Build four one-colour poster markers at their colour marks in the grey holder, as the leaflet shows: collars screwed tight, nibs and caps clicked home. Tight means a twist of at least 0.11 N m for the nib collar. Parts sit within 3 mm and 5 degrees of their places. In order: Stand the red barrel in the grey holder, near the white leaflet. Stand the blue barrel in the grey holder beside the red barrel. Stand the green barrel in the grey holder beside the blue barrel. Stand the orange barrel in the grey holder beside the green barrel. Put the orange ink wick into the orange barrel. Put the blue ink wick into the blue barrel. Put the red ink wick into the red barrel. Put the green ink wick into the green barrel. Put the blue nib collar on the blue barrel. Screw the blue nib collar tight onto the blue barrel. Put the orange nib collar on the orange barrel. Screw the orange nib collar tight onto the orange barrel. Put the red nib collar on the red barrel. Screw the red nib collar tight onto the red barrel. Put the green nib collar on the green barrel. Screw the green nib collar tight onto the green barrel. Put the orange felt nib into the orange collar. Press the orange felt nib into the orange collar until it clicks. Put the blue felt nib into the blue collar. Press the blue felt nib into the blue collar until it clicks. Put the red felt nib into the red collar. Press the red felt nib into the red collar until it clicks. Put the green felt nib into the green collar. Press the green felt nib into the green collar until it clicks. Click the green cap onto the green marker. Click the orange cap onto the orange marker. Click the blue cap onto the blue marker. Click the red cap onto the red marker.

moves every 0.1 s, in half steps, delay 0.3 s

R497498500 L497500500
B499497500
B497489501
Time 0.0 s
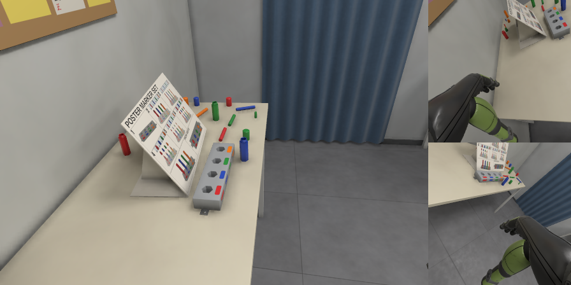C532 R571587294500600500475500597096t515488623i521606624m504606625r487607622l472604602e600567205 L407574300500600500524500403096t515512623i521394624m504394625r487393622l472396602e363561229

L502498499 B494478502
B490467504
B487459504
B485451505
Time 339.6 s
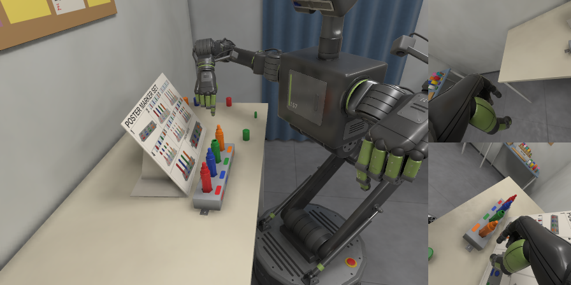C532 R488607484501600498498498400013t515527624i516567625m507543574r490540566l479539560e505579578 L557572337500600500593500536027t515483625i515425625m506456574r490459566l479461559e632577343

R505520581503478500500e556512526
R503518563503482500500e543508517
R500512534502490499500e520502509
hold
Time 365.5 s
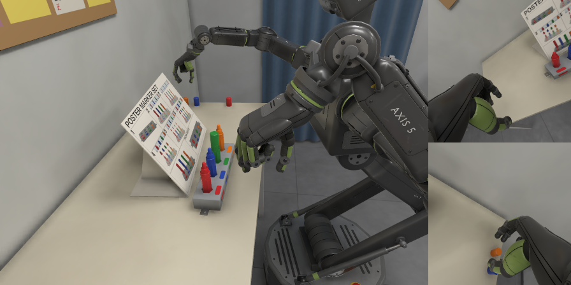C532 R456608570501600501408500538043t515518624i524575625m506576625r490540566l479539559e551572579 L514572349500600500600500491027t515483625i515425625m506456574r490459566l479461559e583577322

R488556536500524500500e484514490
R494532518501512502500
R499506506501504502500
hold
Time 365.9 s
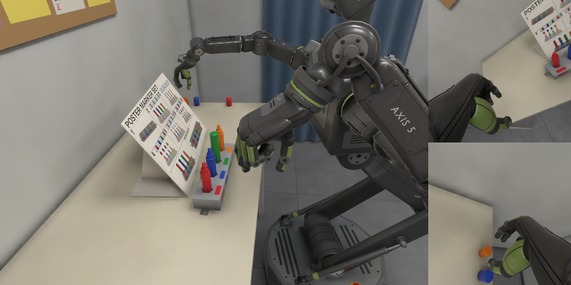C532 R452622586501600500421500561043t515518624i524575625m506576625r490540566l479539559e547575577 L514572349500600500600500491027t515483625i515425625m506456574r490459566l479461559e584577322

hold
R502498499
hold
R502498499
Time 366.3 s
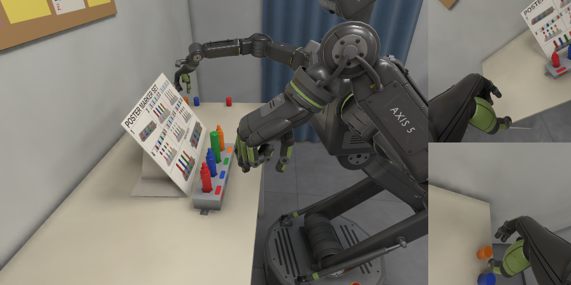C532 R451626588501600501424500565043t515518624i524575625m506576625r490540566l479539559e546577577 L514572349500600500600500491027t515483625i515425625m506456574r490459566l479461559e584577322

R500498497
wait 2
R503518500t500502500i499498500m501498500
R503536500t500505500i499495500m501495500
R503546500
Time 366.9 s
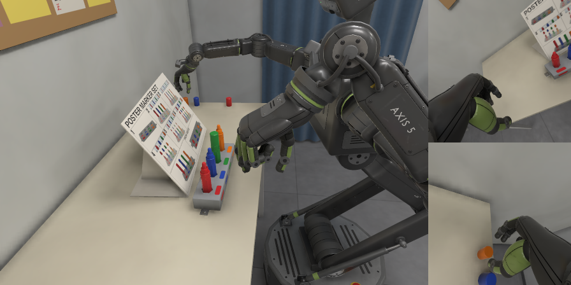C532 R451626588501600501424500565043t515518624i524575625m506576625r490540566l479539559e546577577 L514572349500600500600500491027t515483625i515425625m506456574r490459566l479461559e584577322

R502544499t500504500i500495500m500495500
R500538500t500504500i500495500m500495500
R500528500i500495500m500495500
Rt499504500i500495500m500495500
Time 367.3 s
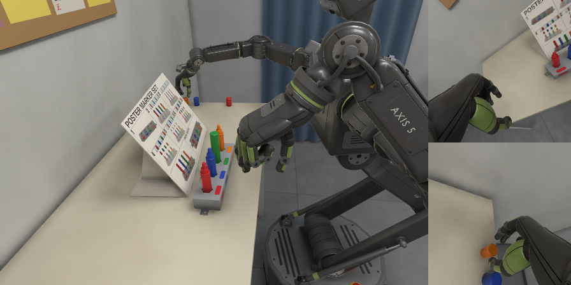C532 R451633588501600501424500565036t515521624i523572625m507572625r490540566l479539559e546579577 L514572349500600500600500491027t515483625i515425625m506456574r490459566l479461559e584577322

R503502500t499504500i500495500m500495500
Rt500504500i500495500m500495500
Rt500501500i500499500m499500500
Rt501507498i500498499m499498499r500500499
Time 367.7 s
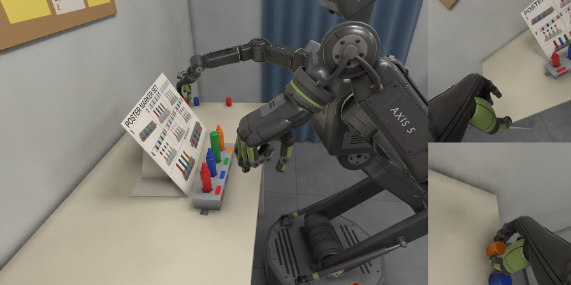C532 R451639588501600501424500565026t515525624i523566625m507566625r490540566l479539559e545581577 L514572349500600500600500491027t515483625i515425625m506456574r490459566l479461559e584577322

R500496500t501513497i499496498m499496498r500500497l500500498
R500480500t502517496i499493498m500493497l501500497
R503460497t501515496m500492497r500500497
R508440485t501512497r500500497l501501497e508474504
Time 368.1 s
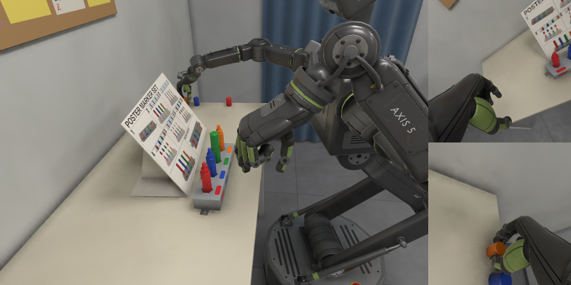C532 R451639588501600501424500565024t515526625i524564626m506565625r490540566l479539559e546581577 L514572349500600500600500491027t515483625i515425625m506456574r490459566l479461559e584577322

R514430470r500500497
R520430446i499493498r500500497l500500498
R526436429t501513496r500500497l500500498
R530444418t501515496i499492498m500492497l500500498
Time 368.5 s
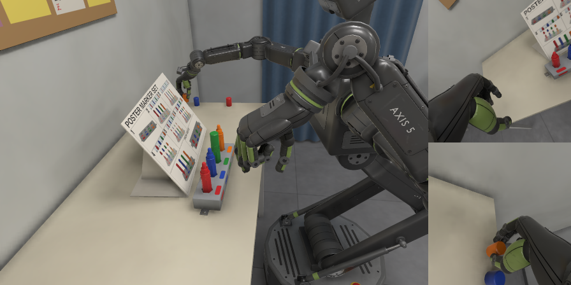C532 R452632586500600501424500565021t515528624i524564625m506565625r490540562l480539556e547578577 L514572349500600500600500491027t515483625i515425625m506456574r490459566l479461559e584577322

R532452411r500501497l500501498
R535460408l500501498e494478492
R534464406e487476487
R535468405e480478483
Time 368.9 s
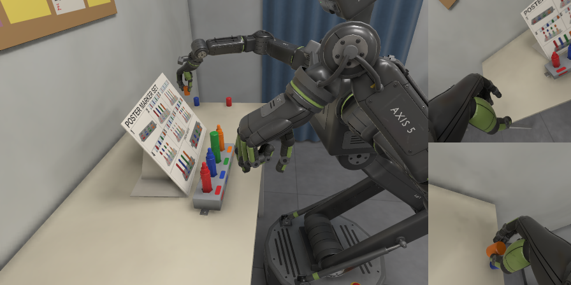C532 R457617569500600501424500565021t515528624i524563625m506564625r490540559l479540553e548573578 L514572349500600500600500491027t515483625i515425625m506456574r490459566l479461559e583577322

R534472406r499501499l500501499e479478481
R534474404
R534474404
R534476404r500502499l500501500
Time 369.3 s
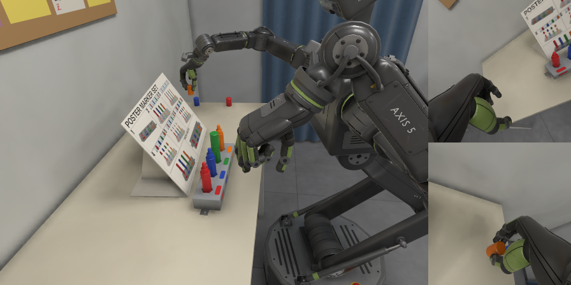C532 R463610551500600501424500565021t515528624i524563625m506564625r490541557l479540552e546569576 L514572349500600500600500491027t515483625i515425625m506456574r490459566l479461559e583577322

R534478406
R537480404t500512497i499494498m500493498e463472455
R535482405t500514496i498493497m500492497e463468450
R535484405t500515496e470450442
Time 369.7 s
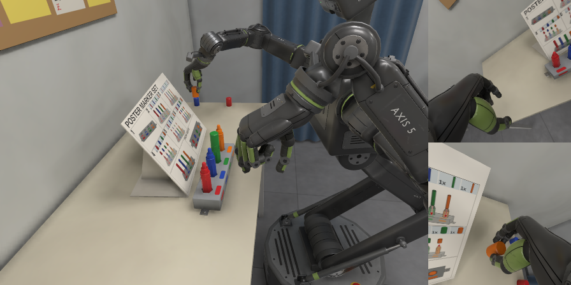C532 R470605530500600501424500565021t515528624i524563625m506564625r490542556l478542551e540565570 L514572349500600500600500491027t515483625i515425625m506456574r490459566l479461559e583577322

R534486404t501515496e478430433
R535486405i499493498e484424425
R537486404e484440422
R537490407e488448417
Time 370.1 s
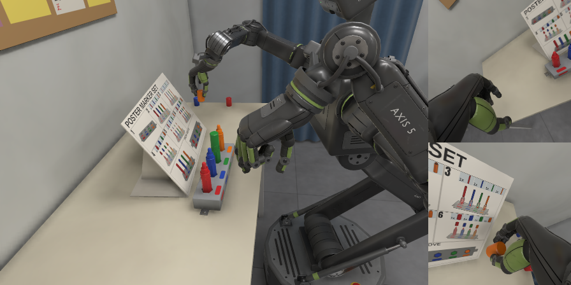C532 R477601508500600500424500565021t514528624i523563625m507564625r490543556l478542551e532557559 L514572349500600500600500491027t515483625i515425625m506456574r490459566l479461559e583577322

R535492405e488456414
R535494405e487468412
R535498408e495466410
R528504422e500474422
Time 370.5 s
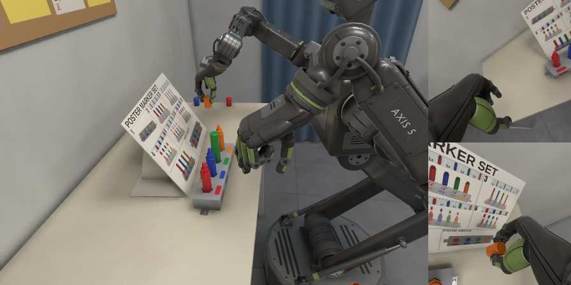C532 R485598486500600501424500565021t514528624i524563625m507564625r490543556l478542551e528543541 L514572349500600500600500491027t515483625i515425625m506456574r490459566l479461559e583577322

R522506442e497490440
R513504468e497498469
hold
hold
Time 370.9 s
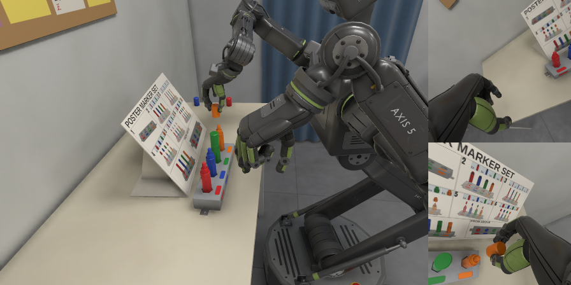C532 R491598466500600500425500566021t514528624i524563625m507564625r490543556l478542551e526536522 L514572349500600500600500491027t515483625i515425625m506456574r490459566l479461559e583577322

hold
hold
hold
hold
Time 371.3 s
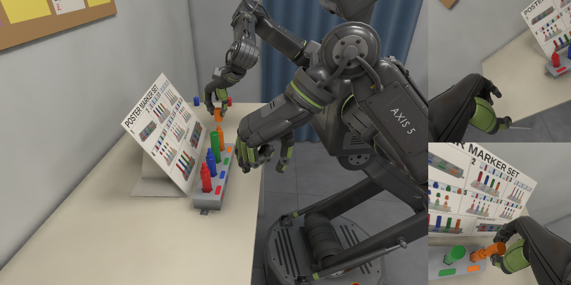C532 R492599461501600500425500566021t514528624i524563625m507564625r490543556l478542551e526535518 L514572349500600500600500491027t515483625i515425625m506456574r490459566l479461559e583577322

R501498504
hold
hold
hold
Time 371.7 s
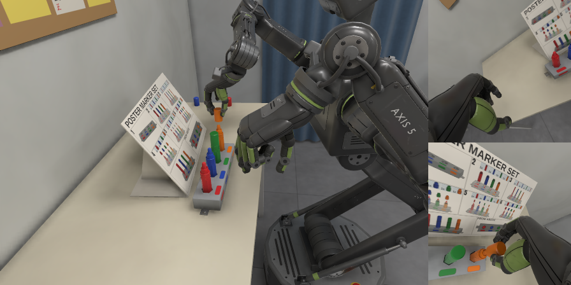C532 R492599461501600500424501565021t514528624i524563625m507564625r490543556l478542551e526536518 L514572349500600500600500491027t515483625i515425625m506456574r490459566l479461559e583577322

R498508501t504524492i498488497m499487495r500500501
R497518503502500499500t505534486i498483494m499482492
R497522503t505535485
R498518501t503533487r500500499
R501516502t502525491i497488496m499486494
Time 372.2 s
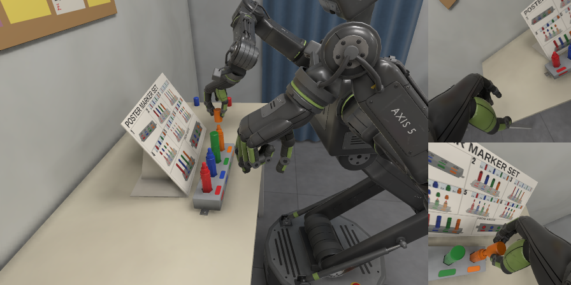C532 R492601462501600500424500565020t515528624i524562625m506564625r490543556l478542551e525537518 L514572349500600500600500491027t515483625i515425625m506456574r490459566l479461559e583577322

R503516503
R501524502
R501534502
R501532502
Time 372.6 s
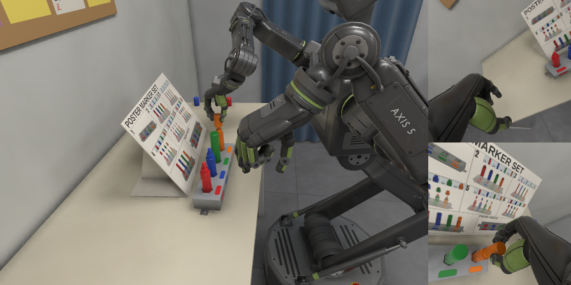C532 R492604462501600501424500566020t515528624i524561625m507564625r490543556l478542551e524538518 L514572349500600500600500491027t515483625i515425625m506456574r490459566l479461559e583577322

R500524503
R500520503
R503522503t503528490
R503522503t503531488i497486495m499484493
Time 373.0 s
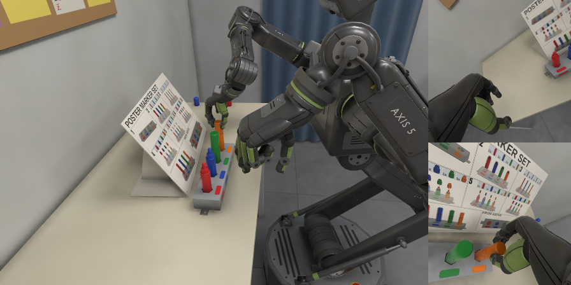C532 R492611462501600501424500565020t515528624i524562625m507564625r490543556l478542551e522541517 L514572349500600500600500491027t515483625i515425625m506456574r490459566l479461559e583577322

R501516502t504534486i497484494
R501500502t504536485i497483494m499483493
R501484502
R500482503i497483493
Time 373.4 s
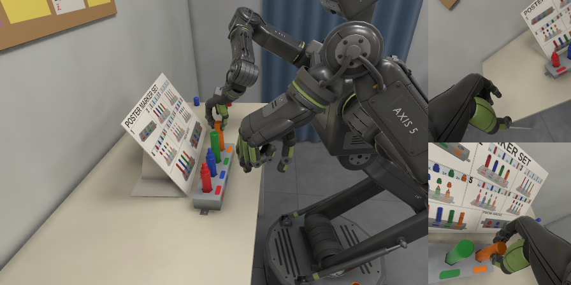C532 R492612462500600501425500566019t515528624i523561625m507563624r490543556l478542551e521542517 L514572349500600500600500491027t515483625i515425625m506456574r490459566l479461559e583577322

Rt503529489i498486495m499485494
Rt502525491i498488496m499486495
hold
Rm499486494
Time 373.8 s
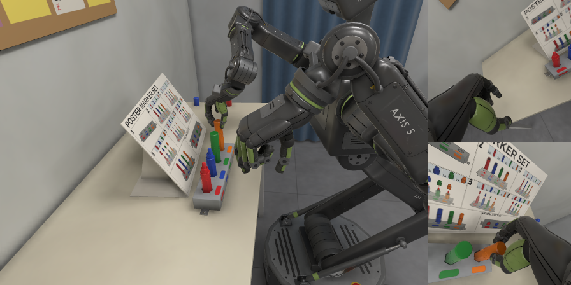C532 R492610462501600501424500565019t515529624i523561625m507564625r490543556l478542551e522541517 L514572349500600500600500491027t515483625i515425625m506456574r490459566l479461559e583577322

R501500502t501515496i499493498m500492497
R501508502t500501500i500499500m500499500e501498494
R501510502t500498500i500502500m500502500
R501504502500502500500t500497500i500504500m500504500
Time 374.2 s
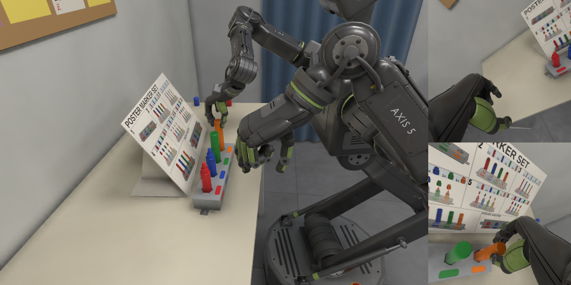C532 R492610462501600501424500566020t515528624i524562625m506564626r490543556l478542551e522541517 L514572349500600500600500491027t515483625i515425625m506456574r490459566l479461559e583577322

Rt500494499i500509499m500508499r500499502l500499501
R503498503500500500500i500509499r500499504l501498503
R503486503500498500500t500493500i500510500m500509500l501497504
R501462502m500505500r500499506l500499504
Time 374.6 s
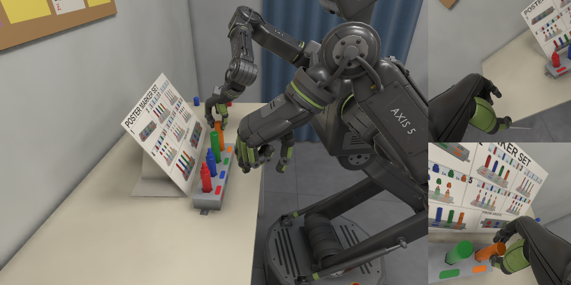C532 R492611462501600501425500566026t515525625i524565626m506567626r490543556l478542551e522541516 L514572349500600500600500491027t515483625i515425625m506456574r490459566l479461559e583577322

R497448518l500499503
R488452554500498500500t500499500r500500503
R482466585500496500500r500500502l501500502
R478480599500496500500r500500502e526498590
